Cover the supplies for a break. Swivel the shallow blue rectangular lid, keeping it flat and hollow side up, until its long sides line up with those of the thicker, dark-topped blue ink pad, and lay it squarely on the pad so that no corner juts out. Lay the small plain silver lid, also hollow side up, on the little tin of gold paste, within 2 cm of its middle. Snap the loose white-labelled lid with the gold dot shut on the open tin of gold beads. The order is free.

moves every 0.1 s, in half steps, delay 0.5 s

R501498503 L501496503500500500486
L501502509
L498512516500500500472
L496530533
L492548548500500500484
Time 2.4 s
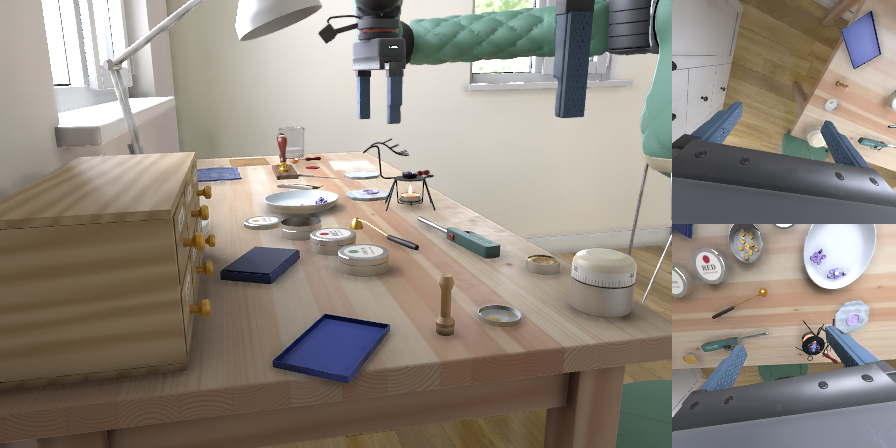C515 R517522493500600500464500593110e536484617 L551511343500600500464500593110e675473322

L490564565
L488572570
L487576574e462528511
L486578576e456528513
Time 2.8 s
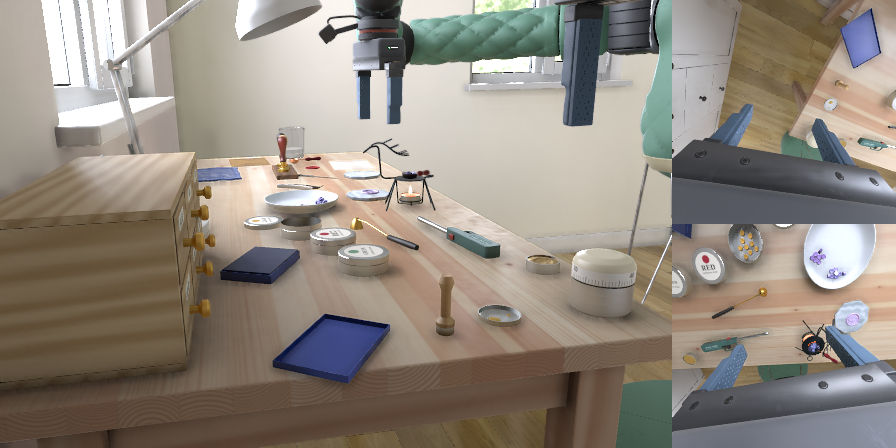C515 R517522493500600501464499593110e536484617 L550514346500600500464500593082e674474322

L489576575e456534515
L488578575e450538517
L488578575e450538519
L487582574e447538520
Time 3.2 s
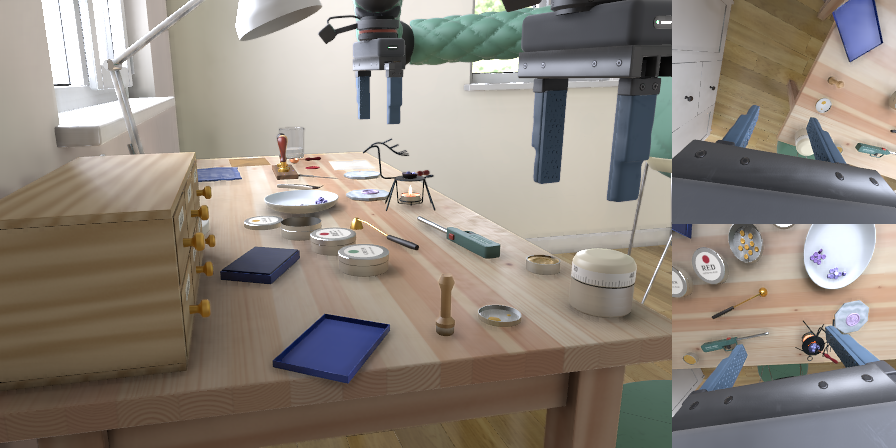C515 R517522493500600501464499593110e536484616 L547530360500600500464500593067e669480324

L488570564e454538521
L493564553e458538520
L496546533e471528515
L500534517
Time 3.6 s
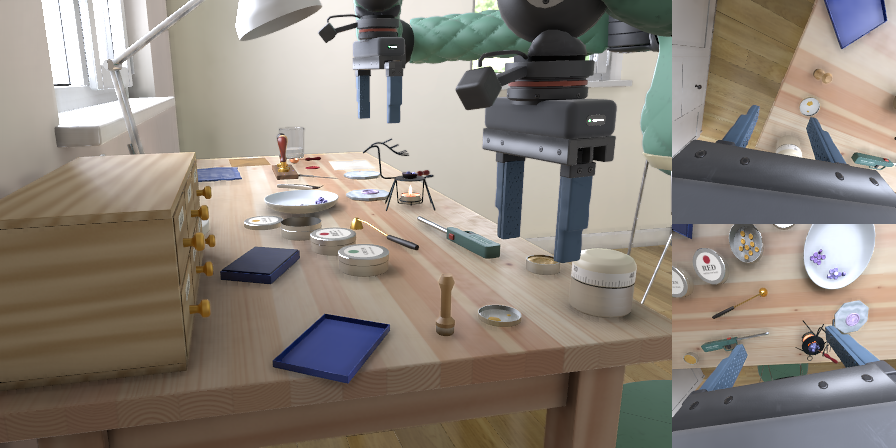C515 R517523493500600501464499593110e536484616 L545547375500600500464500593067e662486326

L500520506
hold
hold
hold
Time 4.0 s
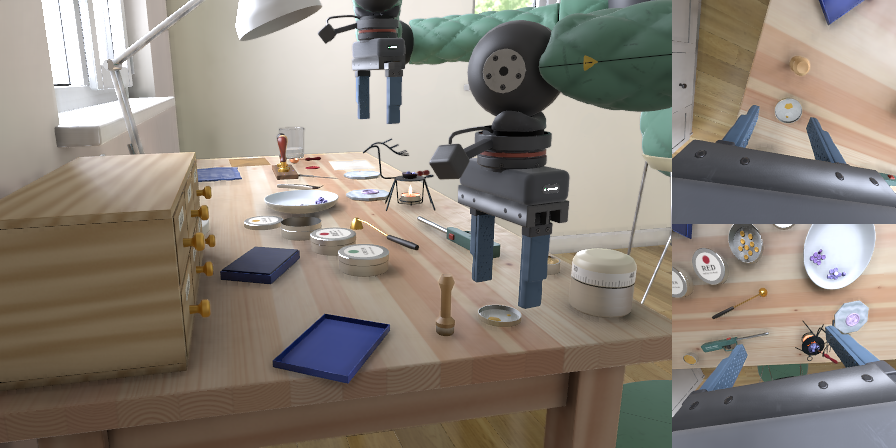C515 R517523493500600501464500593110e536484616 L543561386500600500464500593067e655491329

hold
hold
L504494501
hold
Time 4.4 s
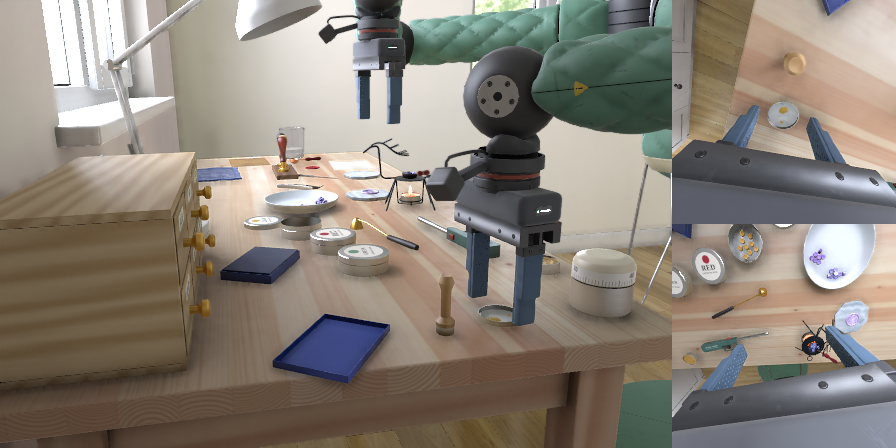C515 R517522493500600501464500593110e536484617 L542563386500600500464500593067e655493329

hold
hold
L502502501
L502508501
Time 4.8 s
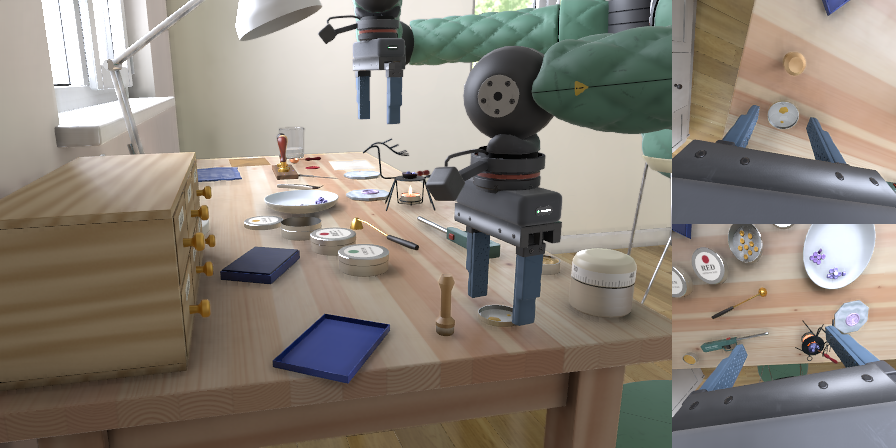C515 R517522493500600501464500593110e536484617 L543563386500600500464500593067e655493329

L502512501
L500508500
L500504500
hold
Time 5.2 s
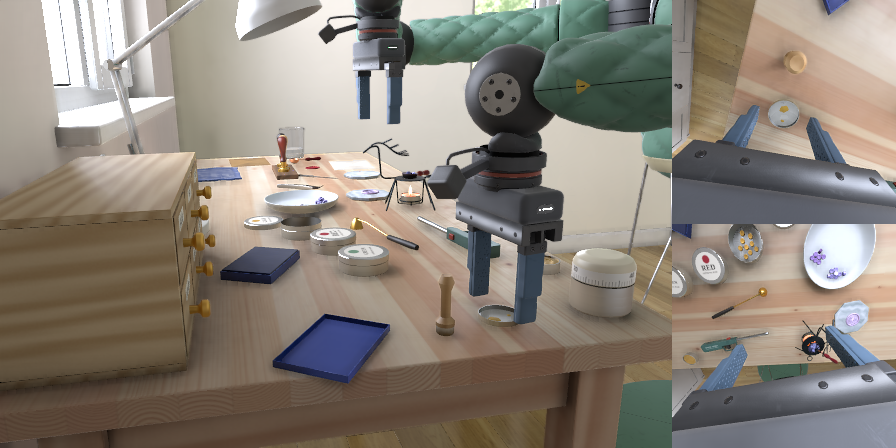C515 R517522493500600501464500593110e536484616 L543563386500600500464500593067e655493329

L501496503497500501473
hold
L502496501500500500500
hold
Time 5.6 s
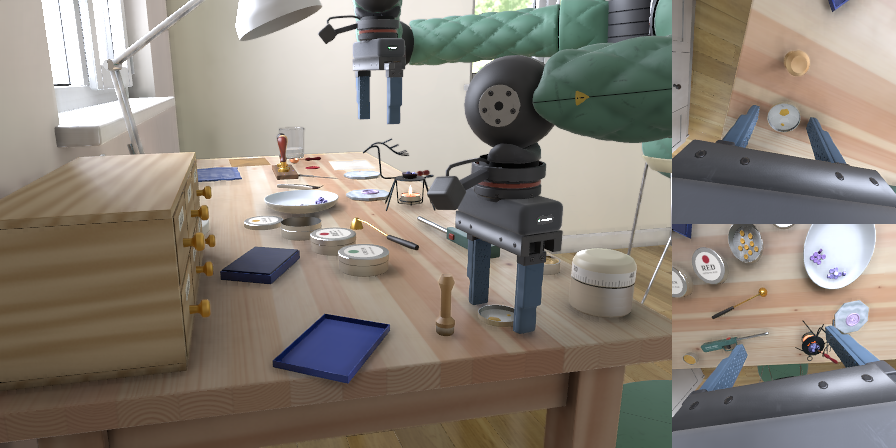C515 R517522493500600501464500593110e536484616 L543565386500600500464500593067e655494329

hold
hold
L501498503500500500495
hold
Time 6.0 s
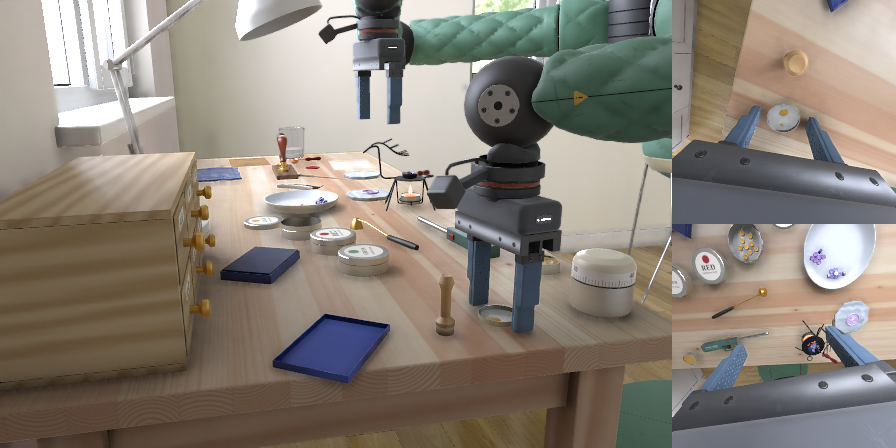C515 R517522493500600501464500593110e536484616 L543565386500600500464500593044e655494329

hold
L502498501
hold
L502496501
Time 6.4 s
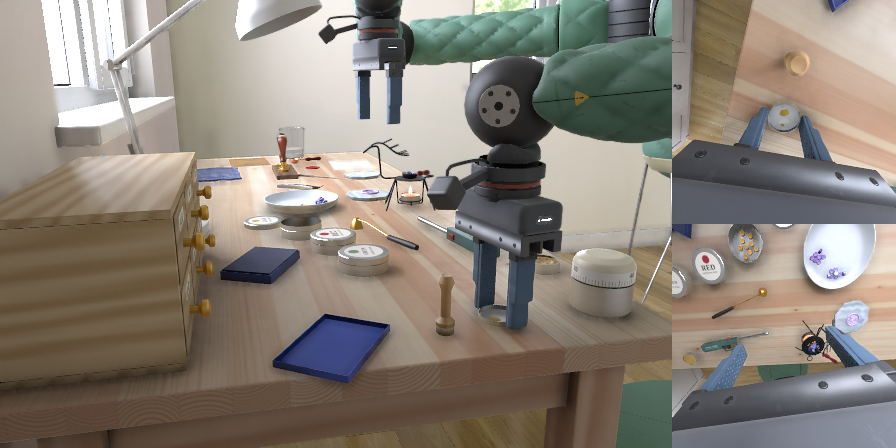C515 R517522493500600501464500593110e536484616 L543565386500600500464500593044e655494329

L502486501
L504472506
L514456520
L524446537
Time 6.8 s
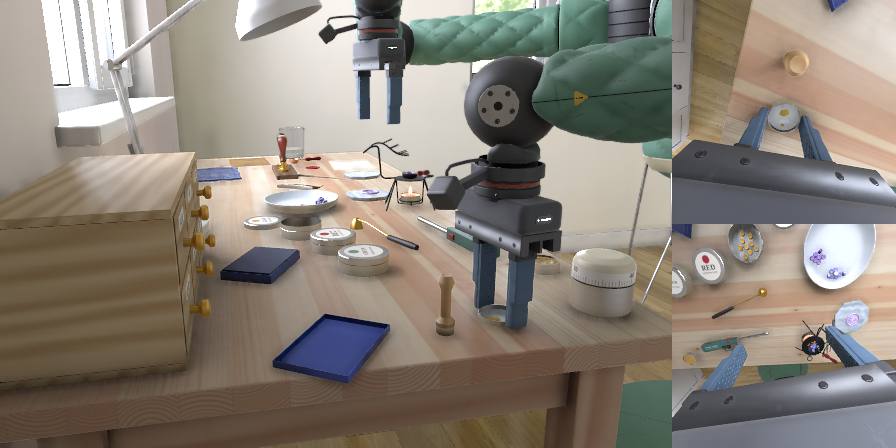C515 R517522493500600501464500593110e536484616 L543565386500600500464500593044e655494329

L538446557e490482503
L549456574e490486503
L554472583e490494503
L556488588
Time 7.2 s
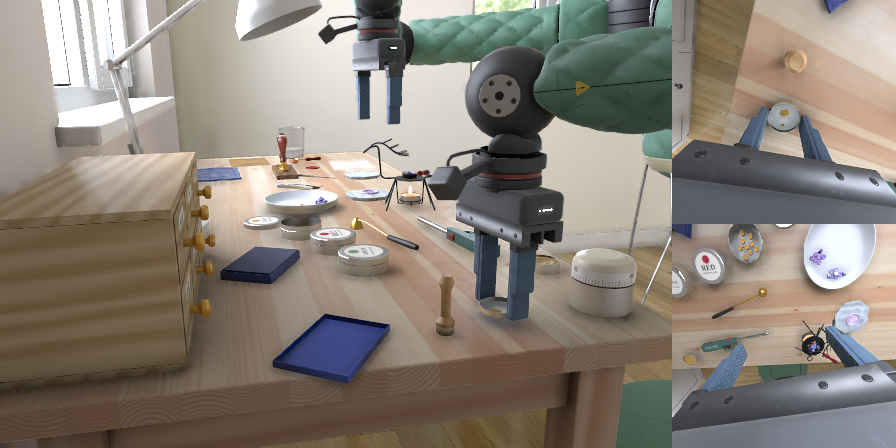C515 R517522493500600501464500593110e536484616 L544561387500600500464500593044e655492329

L555502585
L554512583
L546518569
L539520556
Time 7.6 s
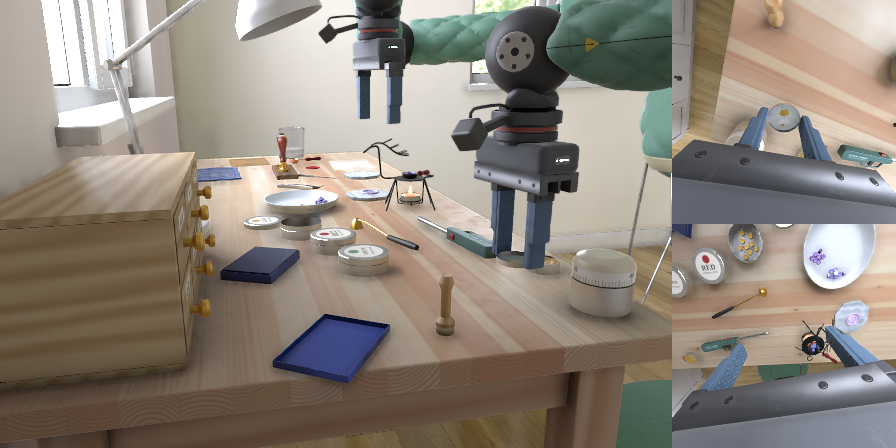C515 R517522493500600501464500593110e536484616 L553552401500600500464500593044e656489328

L526516538
L518510526
L510504512
hold
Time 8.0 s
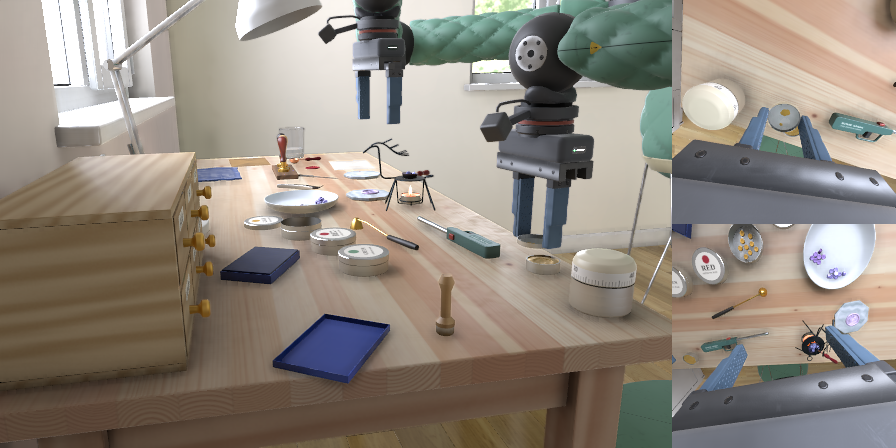C515 R517522493500600500464500593110e536485616 L563554417500600500464500593043e653492330

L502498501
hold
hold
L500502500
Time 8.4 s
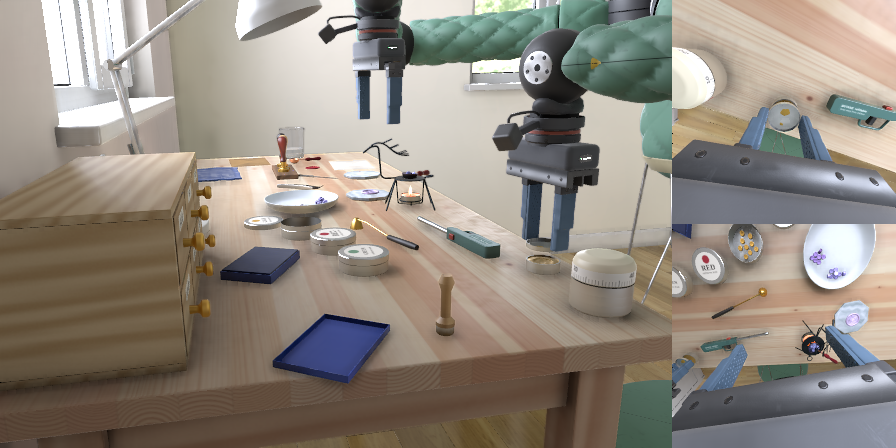C515 R517522493500600500464500593110e536485616 L567557423500600500464500593043e652494330

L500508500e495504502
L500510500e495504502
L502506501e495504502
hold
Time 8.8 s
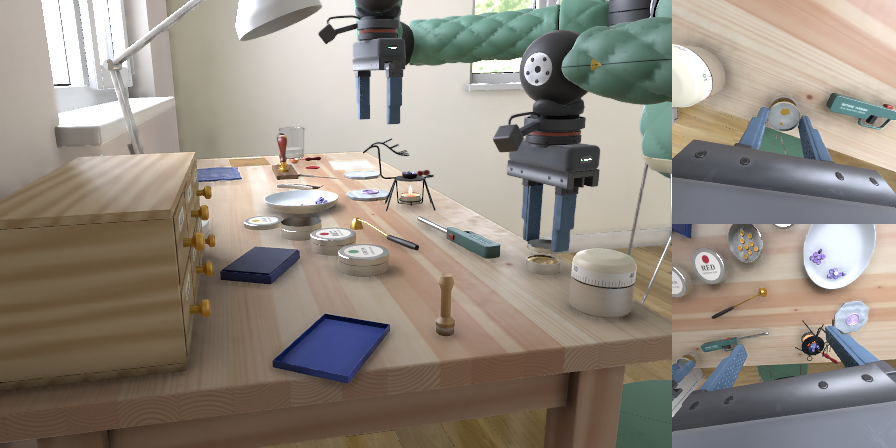C515 R517522493500600500464500593110e536485616 L567557423500600500464500593039e652494330

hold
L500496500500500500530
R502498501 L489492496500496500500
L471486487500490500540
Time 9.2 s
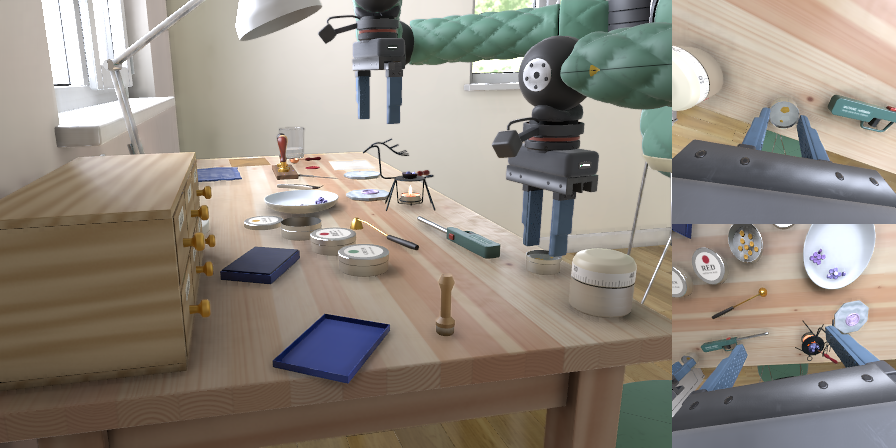C515 R517522493500600500464500593110e536484616 L567559423500600500464500593039e652494331

L445476475500484500527
L424470464500478500520
L409468459500474500500e459490518
L399472455499470502500e450488524
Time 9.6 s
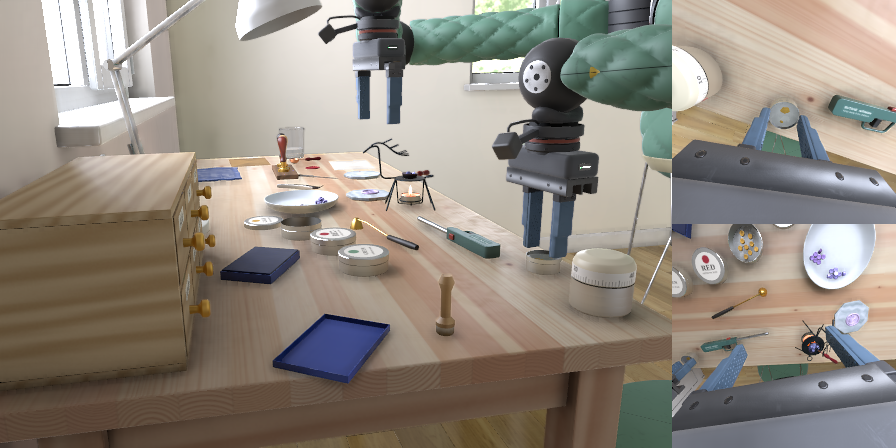C515 R517522493500600500464500593110e536484616 L566559423500600500463500593055e652494331

L398478453499470502500e446496529
L395484449499468502500e443498532
L398490448500468500500
L397494445499468502500
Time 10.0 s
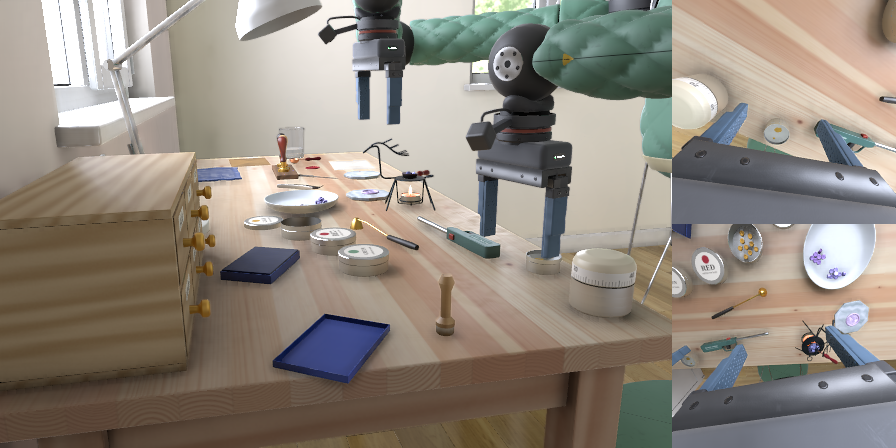C515 R517523493500600501464500593110e536485616 L551554416501600500450500586097e646492333

L400500442499468502500
L407508436499468502500e444508539
L416516427499468502500e450508536
L431524418497468501500
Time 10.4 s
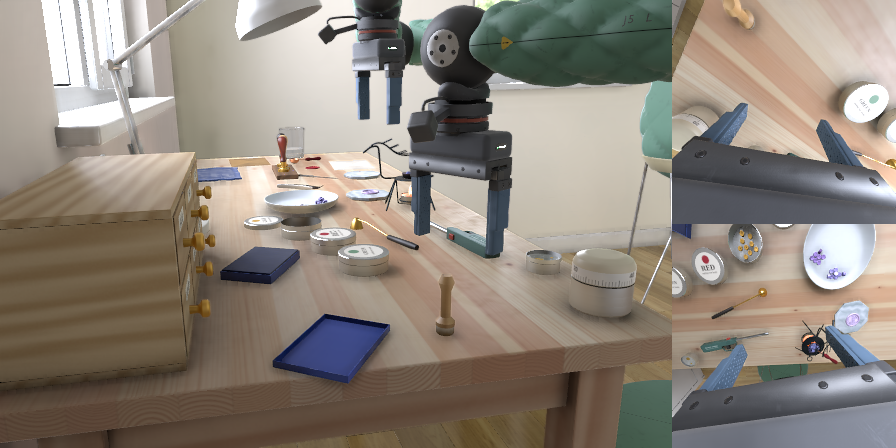C515 R517523493500600501464500593110e536485616 L530551405501600500432500573097e637490338

L456532419497470501500
L475536431499476502500
L491536451499486502500
L498526478499494502500
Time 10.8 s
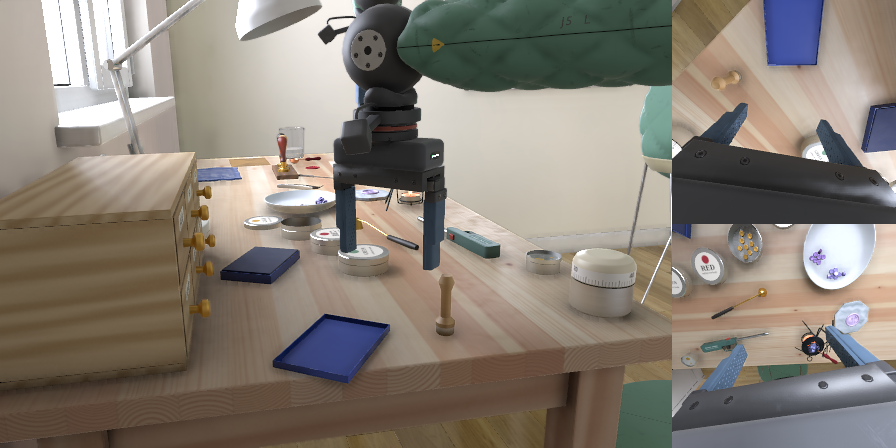C515 R517523493500600500464500593110e536484616 L508554390501600501415500553097e627491344

L502512494
L503504499
hold
hold
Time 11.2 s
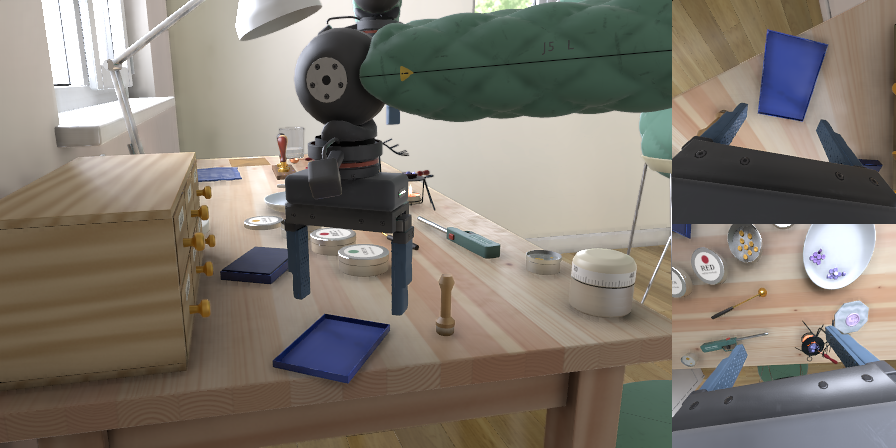C515 R517523493500600501464500593110e537484617 L502561378501600500409500540097e625494346

L502504501
L502510501
L502512501
L503508499
